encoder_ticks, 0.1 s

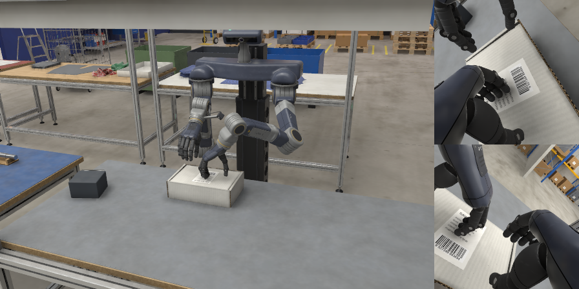R joints -26 35 5 112 164 96 -172, 522 -70 143, 25 2 -97, 97 6 25, 60, tips 15 10 124, 21 84 125, 4 84 125, -12 85 122, -27 87 109. L joints 14 68 -49 65 72 -94 -45, 553 45 96, -1 13 -99, -10 99 13, 61, tips 15 -9 125, 21 -85 125, 4 -84 125, -13 -85 122, -27 -87 110. Torso joints 489. Base. Camera 1872 579 793, -86 -34 -37, -36 93 -3
1749,2447,2103,3327,3910,3143,89,60,15,10,124,21,84,125,4,84,125,-12,85,122,-27,87,109,2213,2825,1492,2790,2867,983,1532,61,15,-9,125,21,-85,125,4,-84,125,-13,-85,122,-27,-87,110,489,0,0,2048

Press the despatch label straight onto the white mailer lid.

1750,2445,2103,3334,3904,3147,90,60,15,10,124,21,85,125,4,84,125,-12,85,122,-28,86,109,2212,2822,1490,2788,2865,985,1530,61,14,-9,125,21,-85,126,4,-84,126,-13,-84,122,-27,-86,109,489,0,0,2048
